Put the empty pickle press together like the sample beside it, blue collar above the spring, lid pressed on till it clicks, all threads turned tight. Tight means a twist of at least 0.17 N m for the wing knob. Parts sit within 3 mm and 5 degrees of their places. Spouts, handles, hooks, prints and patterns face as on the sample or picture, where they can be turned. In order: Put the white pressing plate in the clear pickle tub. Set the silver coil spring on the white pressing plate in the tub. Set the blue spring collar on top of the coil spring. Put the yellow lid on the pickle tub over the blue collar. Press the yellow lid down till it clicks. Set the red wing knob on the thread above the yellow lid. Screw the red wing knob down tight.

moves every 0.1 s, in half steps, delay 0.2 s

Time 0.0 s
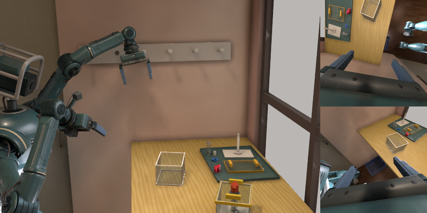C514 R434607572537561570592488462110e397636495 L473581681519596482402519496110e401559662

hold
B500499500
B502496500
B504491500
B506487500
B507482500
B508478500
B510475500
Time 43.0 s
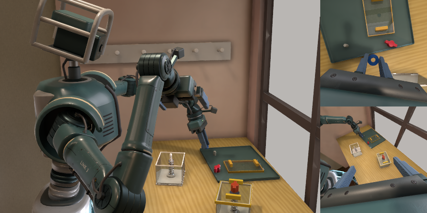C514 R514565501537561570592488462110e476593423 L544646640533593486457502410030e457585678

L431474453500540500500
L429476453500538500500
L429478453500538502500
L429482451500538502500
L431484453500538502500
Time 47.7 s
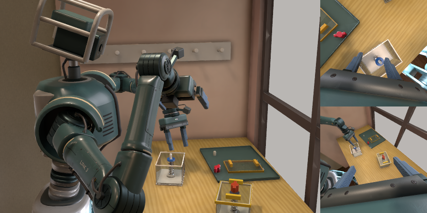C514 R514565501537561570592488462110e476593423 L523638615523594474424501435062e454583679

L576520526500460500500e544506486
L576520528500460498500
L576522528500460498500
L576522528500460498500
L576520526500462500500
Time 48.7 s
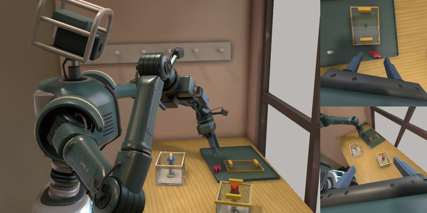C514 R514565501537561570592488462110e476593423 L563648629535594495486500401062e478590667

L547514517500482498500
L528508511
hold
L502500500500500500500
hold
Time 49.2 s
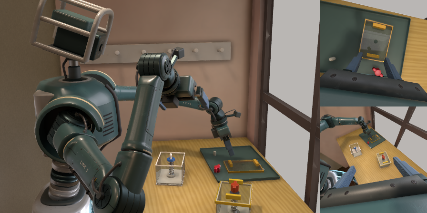C514 R514565501537561570592488462110e476593423 L574651633536593500501500400062e485592661

hold
L500516498
L501532496
L501548496e508512492
L500552498500498500500
L500544500
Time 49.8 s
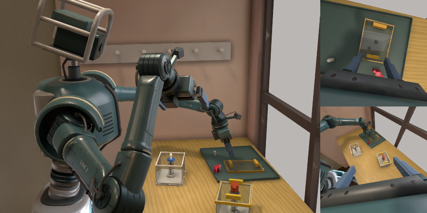C514 R514565501537561570592488462110e476593423 L574657632535594500501500400062e486594660

L498530500
L500514500
hold
hold
L500500500500500500479
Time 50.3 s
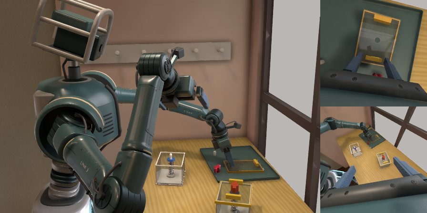C514 R514565501537561570592488462110e476593423 L574664632535594500502500400062e487596659

hold
hold
hold
hold
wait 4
L500500500502500500493
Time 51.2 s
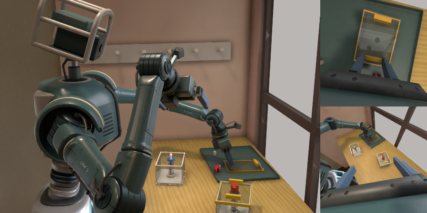C514 R514565501537561570592488462110e476593423 L574664632535594500502500400047e487596659

L500500500502500500504
L500500500500500500500
hold
hold
hold
L500484500
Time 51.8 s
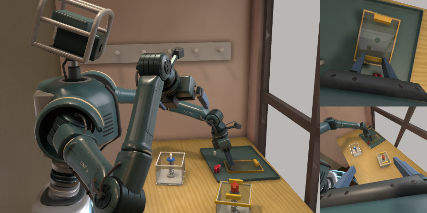C514 R514565501537561570592488462110e476593423 L574664632535594501502500400047e487596659

L498466500500502500500
L493446496500512500500
L484438496500522500500
L478440497500532500500
L473450494500538500500
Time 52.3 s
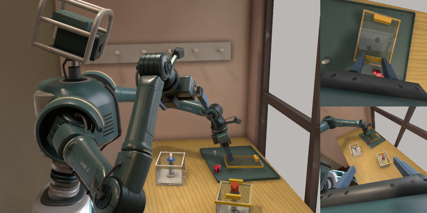C514 R514565501537561570592488462110e476593423 L573654632535594498494500400047e485593662

L465460492500540500500
L461462493500540500500
L456466494500540500500
L454472493500540500500
L452476493500540500500
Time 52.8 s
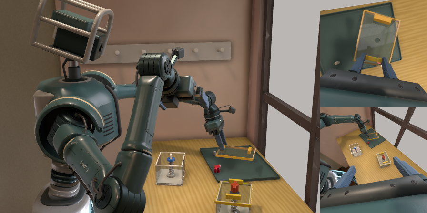C514 R514565501537561570592488462110e476593423 L563643630532594487459501409047e477588668

L450478493500540500500
L448482492500540500500
L448484492498540500500
L446486492498540501500
L446486494500540502500
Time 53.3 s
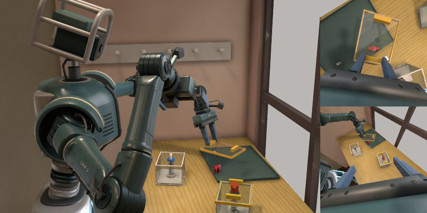C514 R514565501537561570592488462110e476593423 L550638628526594476429502429047e468586674

L446488494500540500500
L446488494500540500500
L444490493500540500500
L444490493500540500500
L444492495500538500500
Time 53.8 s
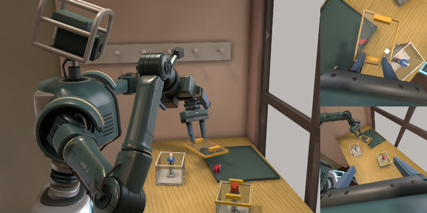C514 R514565501537561570592488462110e476593423 L534635626514594469407502463047e460584677

L446492496500540500500
L444492495500540502500
L444494495500540502500
L444498495500540500500
L444500495500538500500
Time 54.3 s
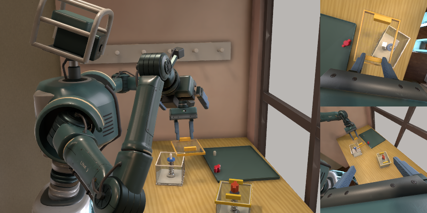C514 R514565501537561570592488462110e476593423 L521633626503594467400501495047e453582679

L454508495500526500500
L468514497500514502500
L484512498
hold
hold
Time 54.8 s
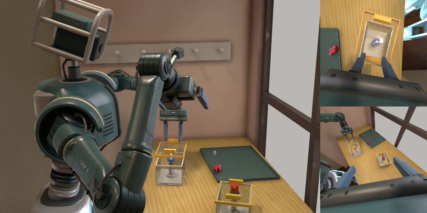C514 R514565501537561570592488462110e476593423 L511635625496594467401501515047e448581680

L500498500
L500500500498500500500
L500504500
L500510502
L500516502500498500500
L498522501
L498524500
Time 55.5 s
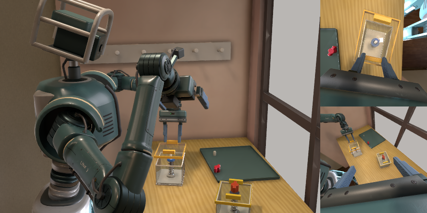C514 R514565501537561570592488462110e476593423 L511637625496594466401501515047e447582680

L500522500
L500522500
L500522500
L500520500
L500516500
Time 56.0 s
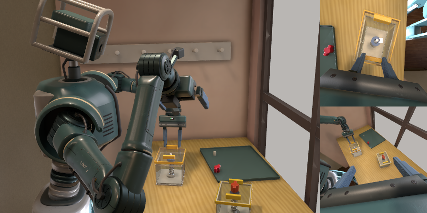C514 R514565501537561570592488462110e476593423 L510643625496594466401501514047e448583680

L500510500
hold
hold
L500502500500500498516
hold
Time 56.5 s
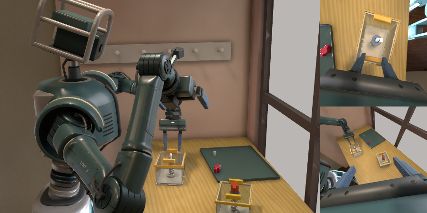C514 R514565501537561570592488462110e476593423 L510646625496594466401501514047e448583680

hold
hold
hold
hold
L498496491
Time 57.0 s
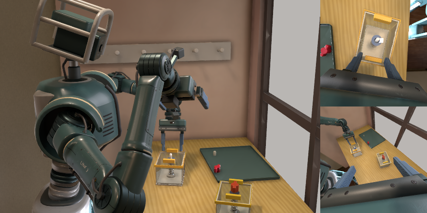C514 R514565501537561570592488462110e476593423 L510646625497594466401502514063e448583680

L498488475
L496488456
L493494441e530502495
L491502440
L493510451
L495518468
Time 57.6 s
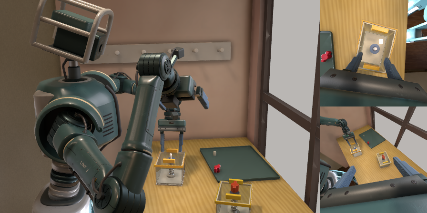C514 R514565501537561570592488462110e476593423 L509644615497594466401502515063e453584679

L497520487
L499518498
L498522501
L497526503
L497530503
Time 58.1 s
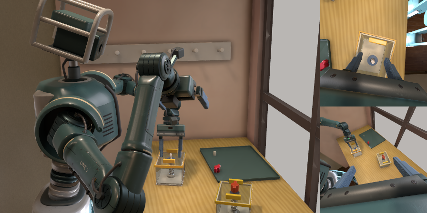C514 R514565501537561570592488462110e476593423 L508647610497594466401502514063e455585678

L497534503
L497536503
hold
hold
L498516501
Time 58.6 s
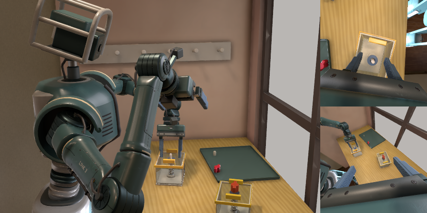C514 R513565500537561570592488462110e476593423 L508647610496594466401501514063e455585678

L500496500
L504470501
L514446503502500499481
L537452511507500497500
L563476519511500498500
L584502526516498500500
